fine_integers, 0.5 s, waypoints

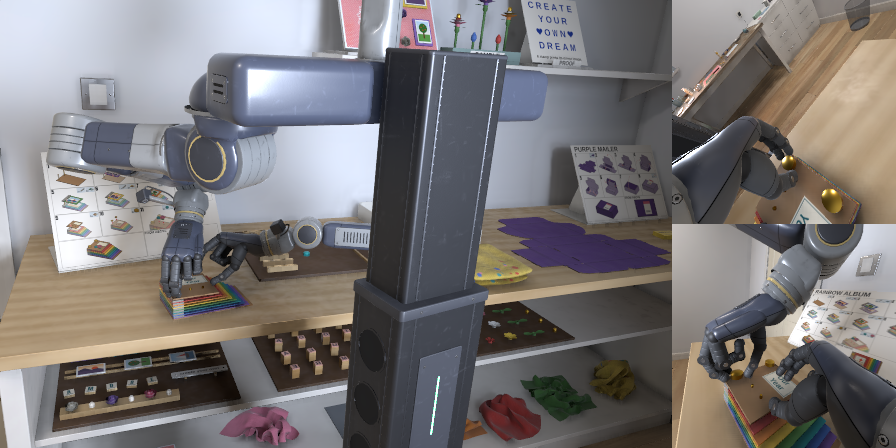R 421 122 70, 1 68 -73, 78 45 43, 31, tips 16 24 124, 24 70 125, 7 71 126, -10 40 66, -22 39 59. L 388 203 64, 0 0 -100, 86 -52 0, 21, tips 16 -28 124, 24 -64 125, 6 -65 125, -10 -43 57, -22 -42 52. Base. Camera -657 515 556, 79 -53 -30, -54 -84 6
42065,12229,7016,-11571,-24065,-9524,3115,1579,2418,12426,2401,7015,12544,659,7050,12587,-1010,3976,6631,-2154,3922,5915,38812,20264,6404,-27337,-15391,6,2104,1552,-2847,12429,2409,-6380,12547,630,-6523,12512,-1034,-4278,5683,-2160,-4162,5162,0,0,0

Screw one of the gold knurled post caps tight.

42080,12292,6436,-11582,-24152,-9433,4185,869,1361,12498,2408,6994,12549,656,7056,12583,-1012,3982,6648,-2151,3961,5904,38844,20435,7398,-16714,-26541,-29,3033,1514,-2401,12431,2409,-6939,12548,629,-6915,12508,-1028,-4167,6125,-2143,-3994,5683,1,1,0
